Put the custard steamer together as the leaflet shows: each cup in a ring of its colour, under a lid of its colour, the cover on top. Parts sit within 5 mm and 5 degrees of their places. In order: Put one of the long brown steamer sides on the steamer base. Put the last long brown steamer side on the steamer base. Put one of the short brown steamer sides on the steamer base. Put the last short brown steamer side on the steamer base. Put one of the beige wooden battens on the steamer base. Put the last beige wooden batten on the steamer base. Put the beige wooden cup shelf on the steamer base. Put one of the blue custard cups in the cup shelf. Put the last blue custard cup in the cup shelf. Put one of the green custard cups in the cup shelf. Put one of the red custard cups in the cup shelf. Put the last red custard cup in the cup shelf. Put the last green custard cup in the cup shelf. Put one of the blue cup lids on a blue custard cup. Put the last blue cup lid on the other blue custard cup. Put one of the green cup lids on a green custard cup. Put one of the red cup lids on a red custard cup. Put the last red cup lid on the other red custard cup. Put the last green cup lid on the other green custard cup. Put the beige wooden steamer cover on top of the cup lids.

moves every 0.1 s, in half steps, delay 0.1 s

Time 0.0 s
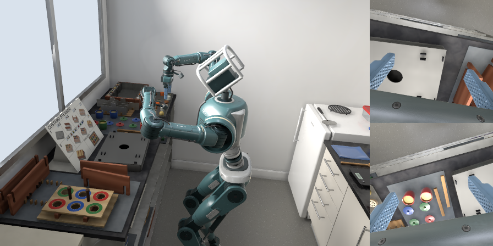C526 R480682715499600501485500401110e548629748 L459702627500600499486499401110e469657554

hold
R500494500 L500494500
R500480500e500482500 L500480500e500482500
R500462500e500464500 L500462500e500464500
R500452500e500454500 L500452500e500452500
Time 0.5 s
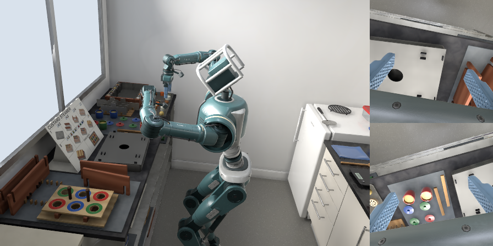C526 R480679715499600501485500401110e548627748 L459699627500600499486499401110e469656554

R500456500e500456500 L500456500e500454500
R500464500e499458501 L500464500e500460500
R500480500e499472501 L500480500e499476499
hold
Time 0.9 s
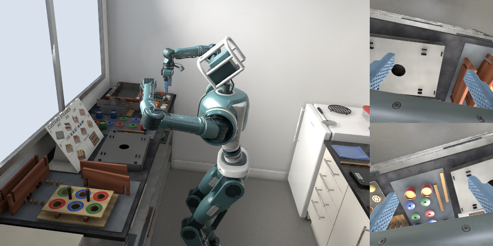C526 R480670715499600501485500401110e548618748 L459690627500600499486499401110e469646554

hold
hold
hold
hold
B500501497
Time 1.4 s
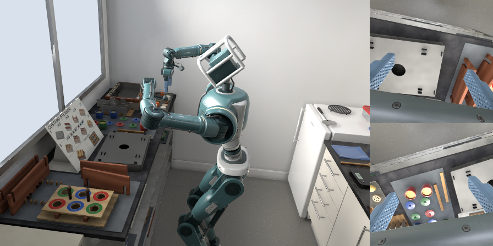C526 R480670715499600501485500401110e548617748 L459690627500600499486499401110e469645554

B499504490
B498508481
B498512471
B497516462
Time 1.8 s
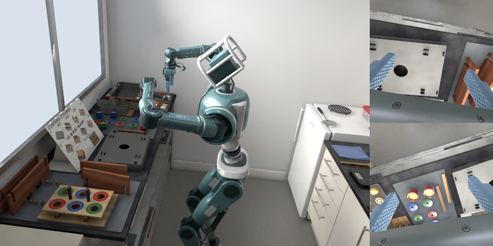C526 R483670716499600501482500402110e551617747 L459690628500600499482499402110e467645555

B497519454
B496522446
B496525439
B495528433
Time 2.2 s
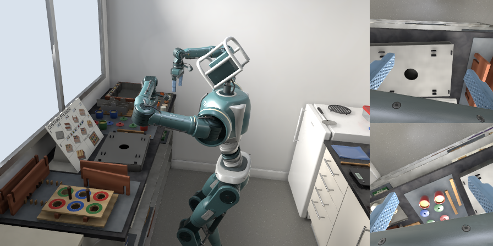C526 R499670718499600501466500406110e572617737 L460690636500600499466499406110e456645562

B495531427
B495532423
B495534419
B495534417
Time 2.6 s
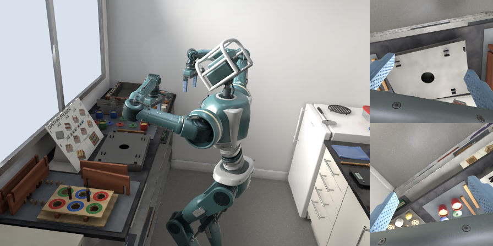C526 R517670717499600501449500414110e589617724 L463690643500600499449499414110e446645570

B495535415
B495535414
B495536415
B495535417
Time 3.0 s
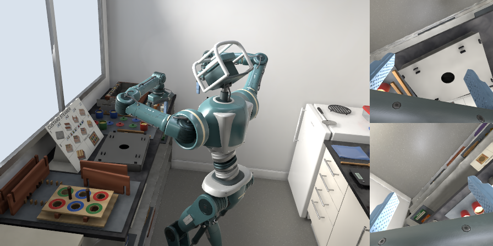C526 R539670711500600501429500430110e611617700 L470690653499600499429499429110e435645586

B495533420
B496531423
B496530428
B496528434
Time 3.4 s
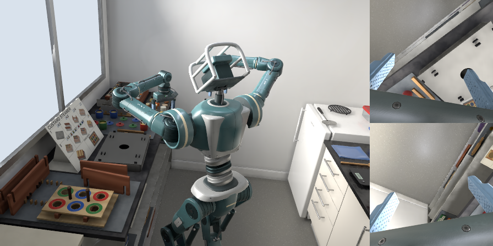C526 R558670700500600501415500448110e626617673 L477690660499600499415499447110e428645603

B496525441
B496521448
B496518456
B497515464
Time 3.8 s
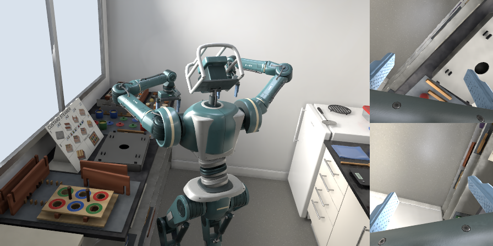C526 R570670690500600501407500463110e633617650 L483690663499600500407499462110e426645616

B498511473
B499507482
B499503492
hold
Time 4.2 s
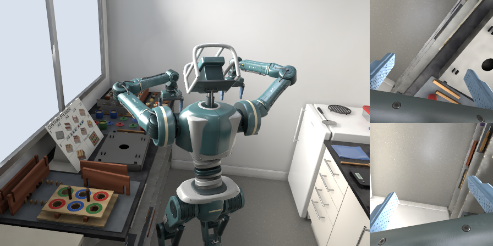C526 R575670685500600501405500469110e635617639 L486690665499600500405499469110e425645623

hold
hold
L477502489500502500460
L452506474500504500460
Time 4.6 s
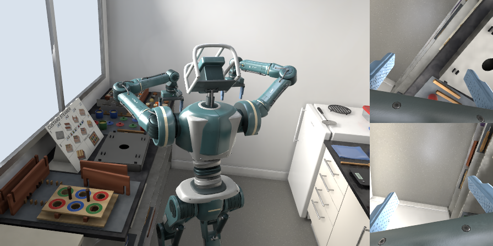C526 R575670685500600501405500469110e635617639 L486690665499600500405499469110e425645623

L424510457500504503460
L404512446500506503460
L393512440500508503460
L387512437500508503463e431518394
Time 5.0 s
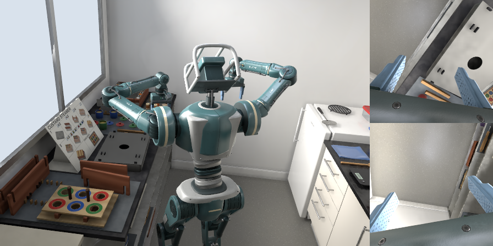C526 R575670685500600501405500469110e635617639 L469692655498600500404498473075e414648612

L387512435500508503500e441518387
L387512435499508504500e450520381
L390514435499508504500e461522378
L390514435500506503500
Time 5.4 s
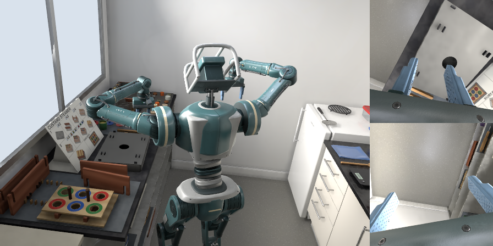C526 R575670685500600501405500469110e635617639 L446694641496600500402496479042e401653588

L389514433500506503500
L389514433499508504500
L390514432499508504500
L390514432499508504500
